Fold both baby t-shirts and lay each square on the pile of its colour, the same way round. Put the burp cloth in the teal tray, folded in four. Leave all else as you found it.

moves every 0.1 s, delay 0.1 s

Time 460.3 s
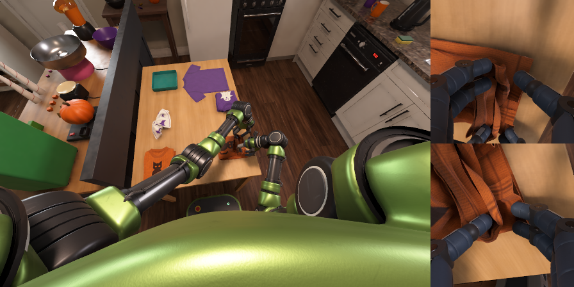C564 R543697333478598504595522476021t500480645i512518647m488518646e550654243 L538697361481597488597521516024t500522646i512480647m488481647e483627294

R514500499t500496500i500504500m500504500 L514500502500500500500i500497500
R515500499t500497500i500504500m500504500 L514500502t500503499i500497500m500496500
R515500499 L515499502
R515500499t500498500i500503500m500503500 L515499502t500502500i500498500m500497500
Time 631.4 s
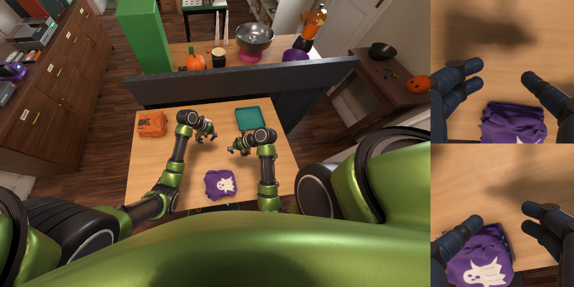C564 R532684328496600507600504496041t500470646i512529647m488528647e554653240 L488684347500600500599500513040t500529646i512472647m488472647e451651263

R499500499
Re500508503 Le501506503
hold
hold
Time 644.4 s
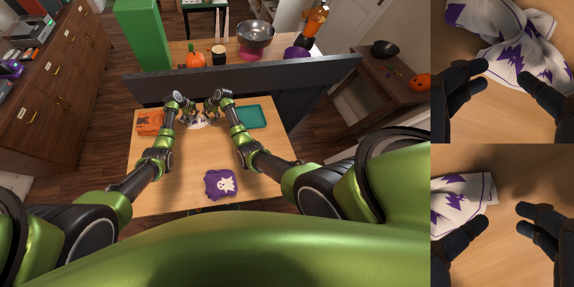C564 R493696392500600500595500470029t500476645i512523646m488522647e538640305 L460699394500600502586499552031t500525645i512476647m488476647e445635297

L503506493499515500500t500502501i500497500m500498500
L503504494499513500500
L502503495499510500500i500499500m500499500
hold
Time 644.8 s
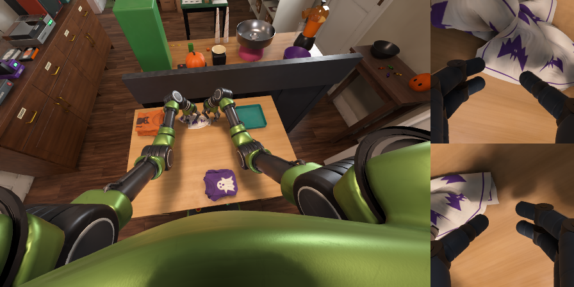C564 R493696392500600500595500470029t500476645i512523646m488522647e538640305 L461701391500600501594499535037t500528646i512473647m488474647e445633299

hold
hold
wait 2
L500503499
L500508499
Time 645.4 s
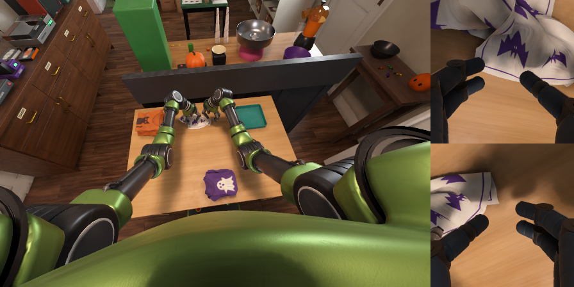C564 R493696392500600500595500470029t500476645i512523646m488522647e538640305 L462702391500600500595500531037t500528646i512473647m488473647e445632300

L500513499
L500517499
L501518499
L501517499
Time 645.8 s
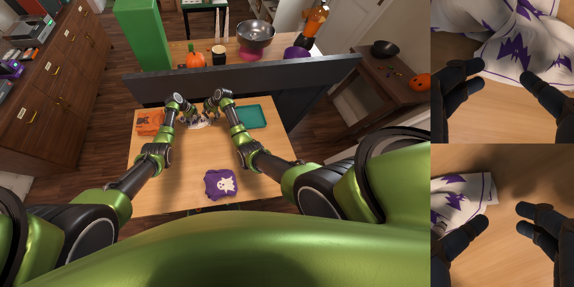C564 R493696392500600500595500470029t500476645i512523646m488522647e538640305 L462706391500600500595500531037t500528646i512473647m488473647e445632301

L501513498
L500509499
L500505499
L500502499
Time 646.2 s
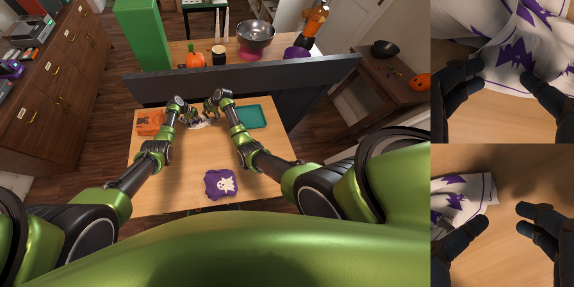C564 R493696392500600500595500470029t500476645i512523646m488522647e538640305 L462712391500600500595500531037t500528646i512473647m488473647e445630303

L500502498
Lm500499500
Lt500497499i500502500m500502500
Lt500493498i500504499m500505499
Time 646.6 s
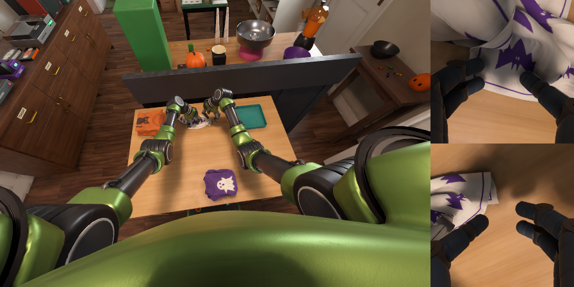C564 R493696392500600500595500470029t500476645i512523646m488522647e537640305 L462712391500600500595500531037t500527646i512473647m488473647e445629303

Lt500490497i500507498m500507498
Li500506499m500506499
Lt500497500m500503500
Lm500502500
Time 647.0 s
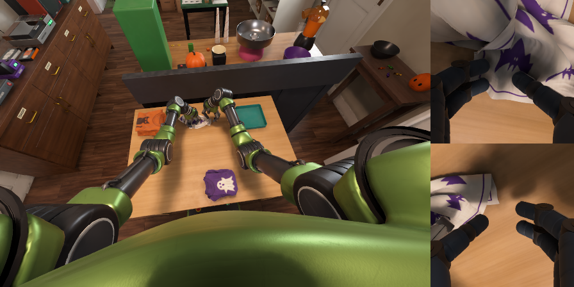C564 R493696392500600500595500470029t500476645i512523646m488522647e538640305 L462712391500600500595500531022t500519643i512479645m488479645e445629303

Lm500501501
Lt500499500i500502500m500502500
Lt500496499i500503500m500503500
Lt500494498i500505499m500505499
Lt500490496i500508498m500508498
Lt500489496i500510497m500510497
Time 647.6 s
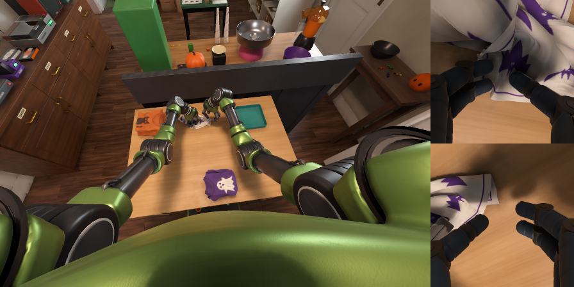C564 R493696392500600500595500470029t500476645i512523646m488522647e538640305 L462712391500600500595500531014t500515643i512483645m488484645e445629303

Lt500489496i500509497m500509497
Lt500491497i500508498m500508498
Lt500494499
Li500505499m500506499
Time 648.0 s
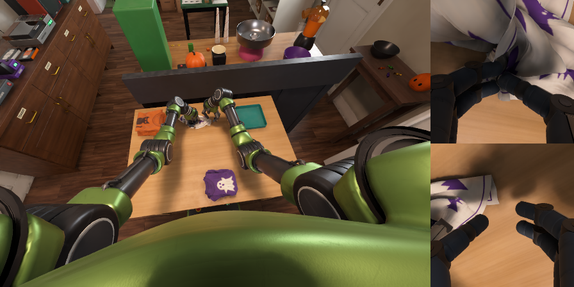C564 R493696392500600500595500470029t500476645i512523646m488522647e538640305 L462713391500600500595500531000t500505640i512492643m488492643e445629303

Li500505499
Lt500494498i500506499m500507498
Lt500493497
Lt500490496i500508497m500510497
L500500498t500488494i500510496m500512495
Lt500485491i500513494m500515493
Lt500482490i500515493m500517492
Lt500482489i500515493
L500500499m500517492
Lt500482489m500518492
Li500515492
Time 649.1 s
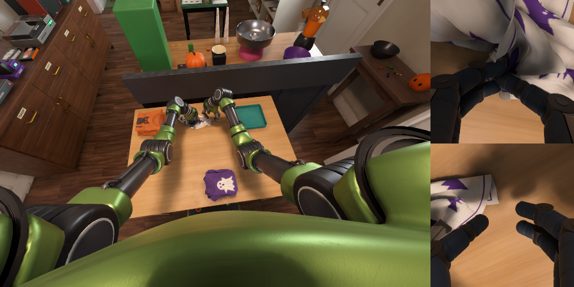C564 R493696392500600500595500470029t500476645i512523646m488522647e538640305 L462712391500600500595500531000t500504641i512494644m488493644e445629303

hold
Lt500481489
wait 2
L500495499m500518491
L500489499
L500482501
L499476503
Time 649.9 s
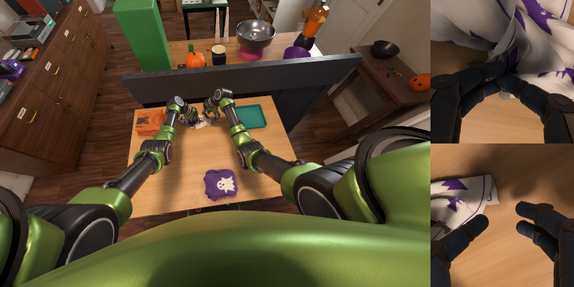C564 R493696392500600500595500470029t500476645i512523646m488522647e538640305 L462711391500600500595500531000t500504641i512494644m488493644e445630302

L498472505
L497472506
L496473508
L494475510
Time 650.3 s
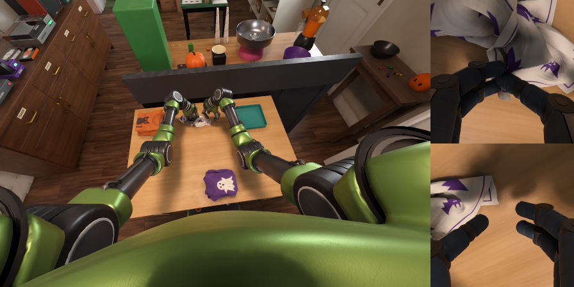C564 R493696392500600500595500470029t500476645i512523646m488522647e538640305 L461702393500600500595500531000t500504641i512494644m488493644e444630302

L493476511
L493479511
L494483509
L495487507
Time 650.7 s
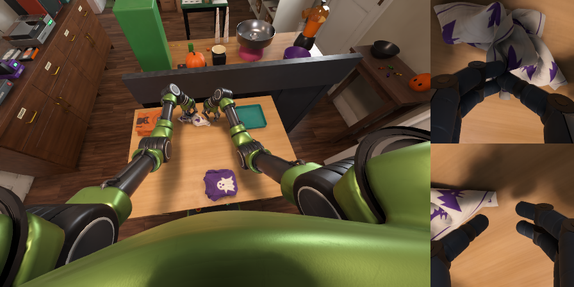C564 R493696392500600500595500470029t500476645i512523646m488522647e538640305 L459694397500600500595500531000t500504641i512494644m488493644e443626306

hold
hold
Li500516492
hold
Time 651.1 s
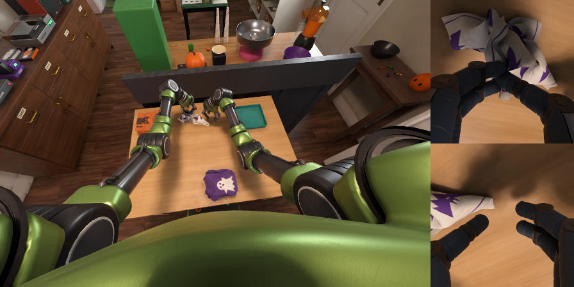C564 R493696392500600500595500470029t500476645i512523646m488522647e538640304 L458692399500600500595500531000t500504641i512495644m488493644e443625307

hold
R500499499501497501500
R500500499503493503500t500498500i500502500m500502500
R500500499505487504500
R499501498506484505500t500498500i500503500m500503500
R498502498506482505500
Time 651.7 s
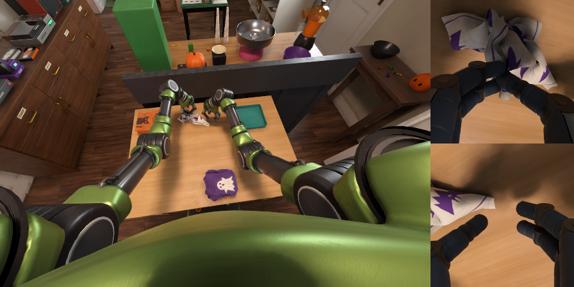C564 R493696392497600503597503477031t500475645i512524646m488524647e538640304 L458692399500600500595500531000t500504641i512495644m488493644e443625307

R497503498506481505500t500498500i500502500m500502500
R497503499507481505500
R497503499507480504500t500497500i500502500m500502500
R497503498507480503500t500498500
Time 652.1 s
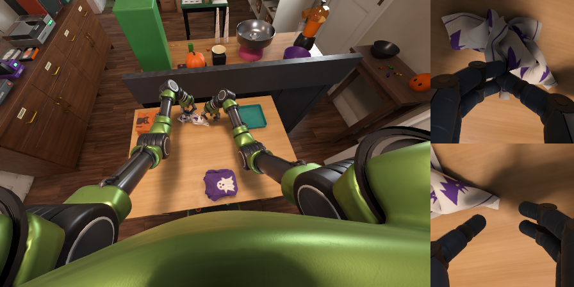C564 R492697392490599509600510500036t500473645i512526646m488526647e540640304 L458692399500600500595500531000t500504641i512495644m488493644e443625307

R497504498507480503500t500498500i500502500m500502500
R496504499507481502500
R496504499507481502500t500498500i500502500m500502500
R495504499507480501500t500499500
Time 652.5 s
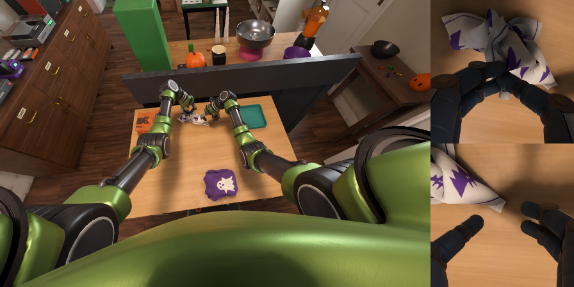C564 R490699392483597515595512528040t500471645i512528646m488528647e540639306 L458692399500600500595500531000t500504641i512495644m488493644e443625307

R496504499507480501500t500498500i500502500m500502500
R495504500507480500500t500499500
R495505500506480500500t500498500m500502500
R494506500507480500500t500499500i500501500
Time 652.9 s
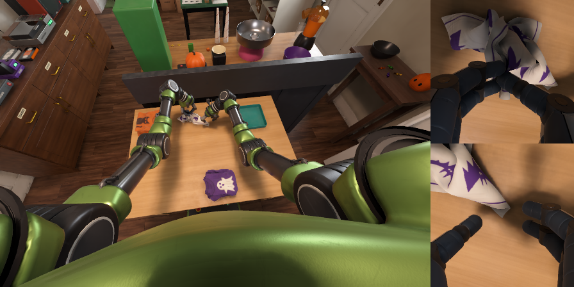C564 R489700392478596518586510551043t500469645i512530646m488530647e539637309 L458692399500600500595500531000t500504641i512495644m488493644e443625307

R494508500507481500500i500501500
R493511500507481499500
R492514501506482498500
R493517502504486498500
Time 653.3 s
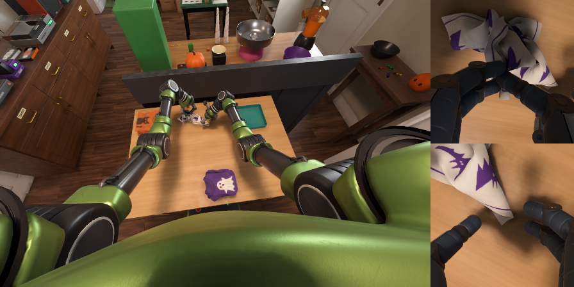C564 R486704393474594521571504570045t500468645i512531646m488531647e537634313 L458692399500600500595500531000t500504641i512495644m488493644e443625307

R494518502503491498500
R497515501
R498511500
R499506499500499500500
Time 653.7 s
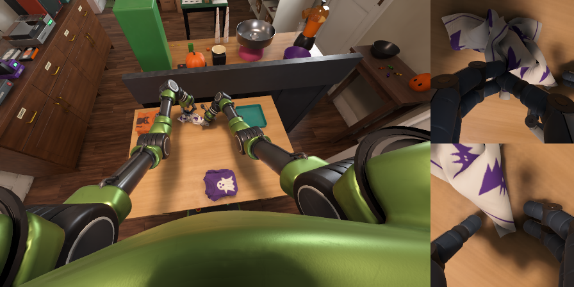C564 R484710394474594521563501577045t500468645i512531646m488531647e535629317 L458692399500600500595500531000t500504641i512495644m488493644e443625307

R499503499
hold
hold
Rm500501501
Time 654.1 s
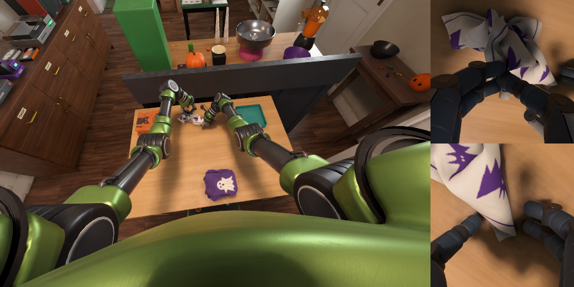C564 R484711395474594521563500578045t500468645i512531646m488530646e534627320 L458692399500600500595500531000t500504641i512495644m488493644e443625308

hold
Rm500502501
Rm500501501
Rt500504499i500497499m500498500
Rt500509498i500493499m500494499
Rt500514496i500489498m500489498
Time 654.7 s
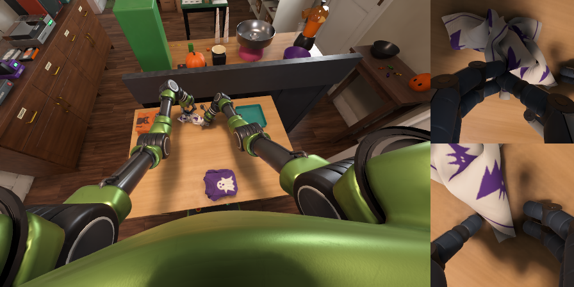C564 R484711395474594521563500578040t500472644i512528646m488530646e534627320 L458692399500600500595500531000t500504641i512495644m488493644e443625307

Rt500512497
Rt500494502i500504501m500502502
Rm500507503
Rt500492503i500505502m500506503
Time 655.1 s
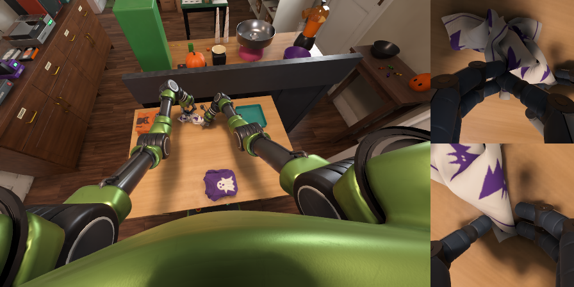C564 R484711395474594521563500578033t500474645i512526646m488523645e534627319 L458692399500600500595500531000t500504641i512495644m488493644e443625307

Rm500506503
Rt500503500i500497500m500502502
Rt500505499i500496499m500499501
Rt500511497i500492498m500494499
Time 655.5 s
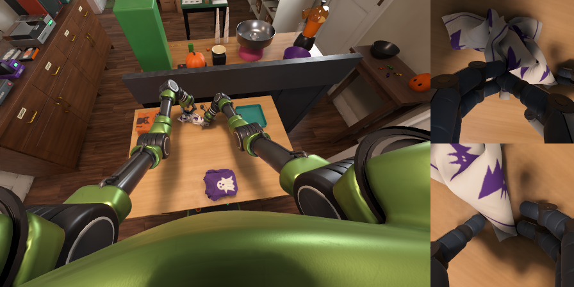C564 R484711395474594521563500578034t500473645i512526647m488523646e534627320 L458692399500600500595500531000t500504641i512495644m488493644e443625307

Rt500514496i500489497m500490498
Rt500500501i500498501m500500501
Rt500498502i500501501m500501501
Rt500501501i500499501m500499501
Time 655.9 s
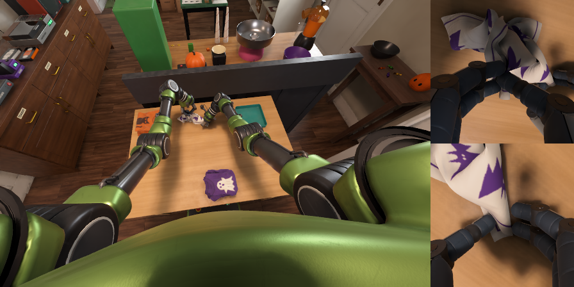C564 R484711395474594521563500578019t500482644i512519645m488518645e534627319 L458692399500600500595500531000t500504641i512495644m488493644e443625307

Rt500509497i500493498m500495499
Rt500512495i500491497m500492498 L500499499
Rt500516493i500486495m500486496
Rt500511496i500490497m500489497
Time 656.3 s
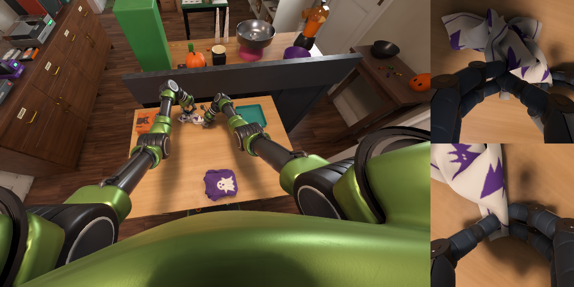C564 R484711394474594521563501578001t500492640i512511643m488511643e534627319 L458692399500600500595500531000t500504641i512495644m488493644e443625307

Rt500504499i500495499m500494499
Rt500497503i500501502m500500502
Rt500493504i500504502m500504502
Rt500495504i500502502m500503502
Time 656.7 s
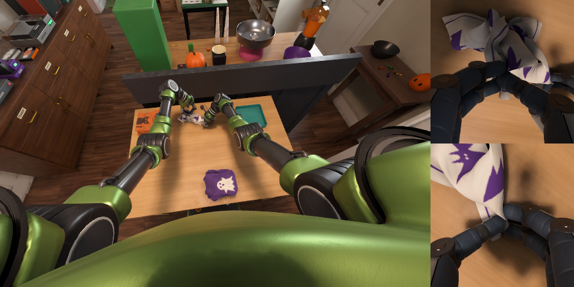C564 R484711394473594521563501578000t500493642i512510644m488508644e534627319 L458692399500600500595500531000t500504641i512495644m488493644e443625307

Rt500499501m500501501
Rt500503500i500498500m500500501
Rt500509496i500493497m500495499
R501500498t500513494i500489496m500491497
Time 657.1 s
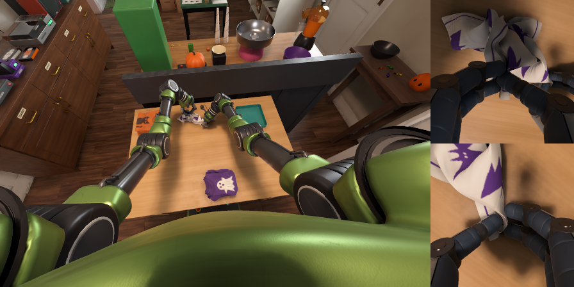C564 R484711394474594521563501578000t500492643i512510645m488508644e534627319 L458692399500600500595500531000t500504641i512495644m488493644e443625307

Rt500516491i500486494m500487495
R500500498t500517490i500486493m500486493
R500500498t500519488i500484492m500484492
Ri500484492
Rt500518489
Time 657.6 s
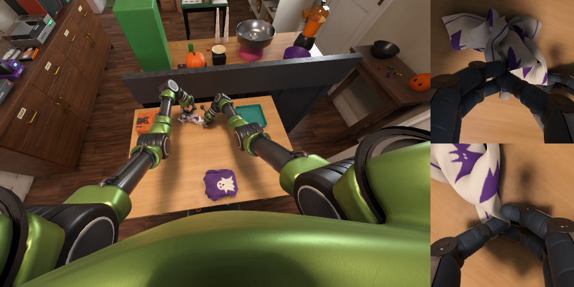C564 R484712394474594520563501578000t500497641i512506644m488505643e534627320 L458692399500600500595500531000t500504641i512495644m488493644e443625307

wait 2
R502491499501502501500 L499497497501500500500
R503481500503503502500 L498494495502500500500
R506467502505505504500t500516491i500486493m500487494 L497489493504500501500
R508458502506506505500t500511495i500490496m500491497 L497483492506500501500
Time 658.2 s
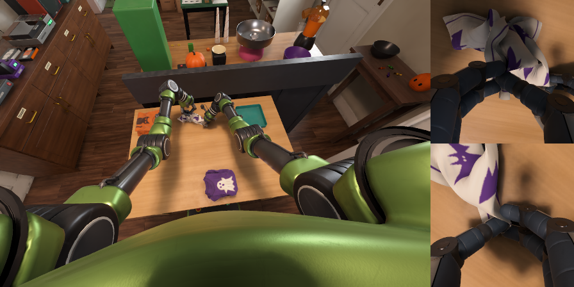C564 R484708395473594523564500576000t500497641i512506644m488505643e536632314 L457691398500600501595499531000t500504641i512495644m488493644e443628304

R510453501506508506500t500506498i500494498m500495499 L497479491508500500500
R510452501505508506500t500507497i500493498m500494498 L497476492509500499500
R508451501505508506500t500511495i500490496m500491496 L497473492510500498500
R507451501505508506500t500514492i500487494m500488494 L498470493511500498500
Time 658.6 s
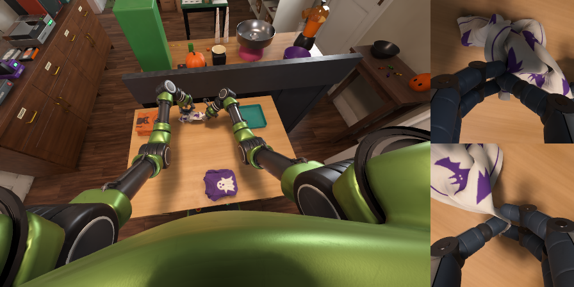C564 R487694396469590530570500571000t500496642i512507644m488505644e540638308 L456685396500600510595497530000t500504641i512495644m488493644e443633299

R505452500505507506500t500516491i500485493m500486493 L498467493511500498500
R504452499505507505500t500519489i500483492m500484492 L499465493511500498500
R503452498505506505500t500520488i500482491m500483491 L499464493510499498500
R503451498505506504500t500515491i500486493m500487493 L500463493510499498500
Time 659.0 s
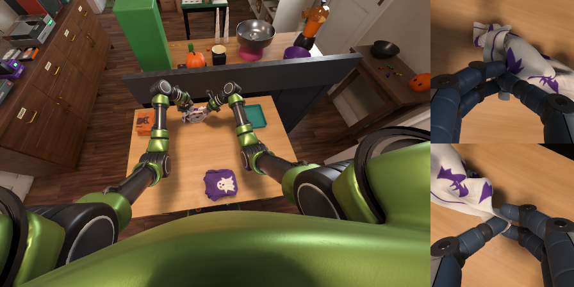C564 R489675397466585540577501564000t500497642i512506644m488505644e542642302 L455672394503597524595490530000t500504641i512495644m488493645e442639290

R503451498505506504500t500510495i500490496m500491496 L500460493510499498500
R502451498505506504500t500505498i500494498m500495498 L500458493510499498500
R502452497505506504500 L500456493510499498500
R501452497505505504500m500494498 L500454494509499498500
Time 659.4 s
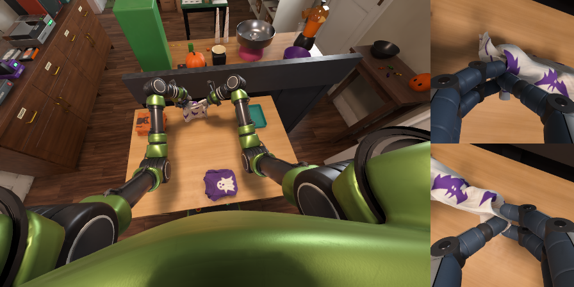C564 R490660396465582546581501559000t500497642i512506645m488505644e543643301 L455660393504594535594485529000t500504641i512495644m488493645e442641287

R501455497504505504500t500506497 L500455494508499498500
R501458497504504503500i500493497 L500458495508499499500
R501467497503503502500t500507497 L500466496506500499500
R500476497502502501500 L501474496505500499500
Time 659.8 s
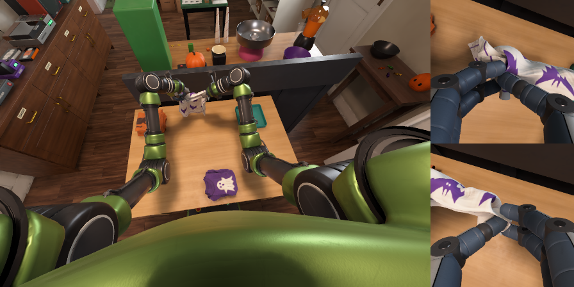C564 R490645396465578552584502554000t500496642i512506645m488505645e543642302 L455645391506589544594480529000t500504641i512495644m488493645e441642287

R500486498501501501500 L500485497
L500493498
L500498499
hold
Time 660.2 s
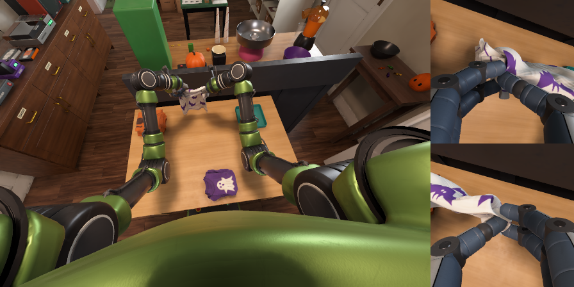C564 R490638396465576554585502552000t500497642i512506645m488505645e543642303 L455638391506587548593478528000t500504641i512495644m488493645e441641287

hold
hold
hold
hold
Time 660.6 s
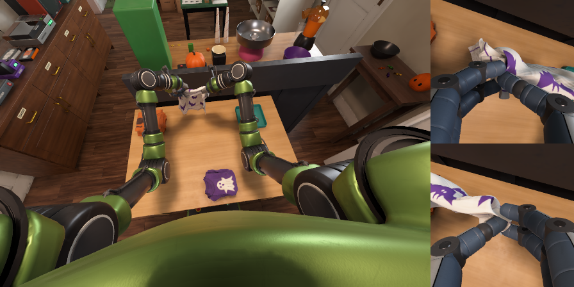C564 R490638396465576554585502552000t500497642i512506645m488505645e543642303 L455638391506587548593478528000t500504641i512495644m488493645e441641287

hold
hold
hold
hold
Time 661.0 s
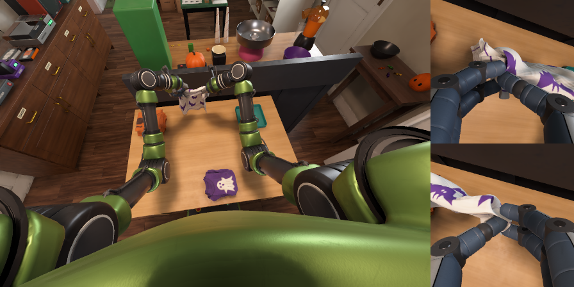C564 R490638396465576554585502552000t500497642i512506645m488505645e543642303 L455638391506587548593478528000t500504641i512495644m488493645e441641287

hold
hold
hold
hold
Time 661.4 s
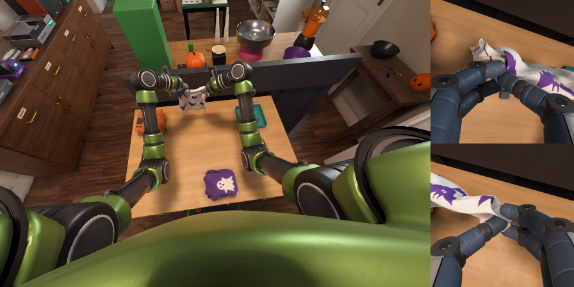C564 R490638396465576554585502552000t500497642i512506645m488505645e543642303 L455638391506587548593478528000t500504641i512495644m488493645e441641287

hold
hold
hold
hold
